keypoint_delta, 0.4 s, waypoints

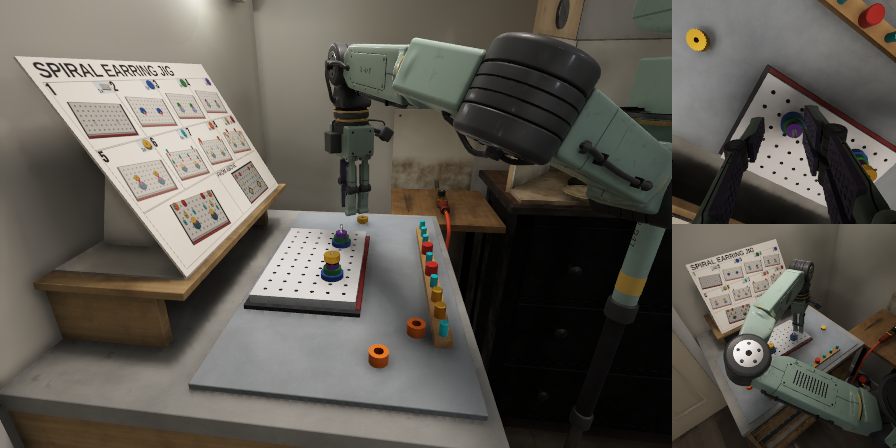R 27 232 682, 0 100 0, 40 0 -92, 40. Base. Camera 345, 0 38 92, 100 1 0

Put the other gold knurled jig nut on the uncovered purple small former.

R528532619480501485523501517 B500500500
